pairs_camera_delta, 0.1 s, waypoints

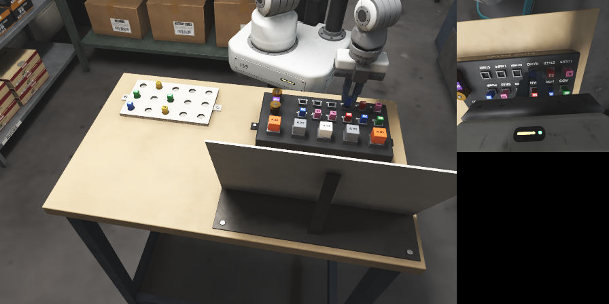R 303 -139 886, 1 65 76, 99 13 -12, 13. Base. Camera 679, -2 -65 -76

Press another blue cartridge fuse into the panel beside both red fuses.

position x=+0 y=+1 z=+0 rotation rx=+0.0 ry=+0.0 rz=-0.3 grip=-13 | base forward=-1 left=+0 turn_left=+0.0
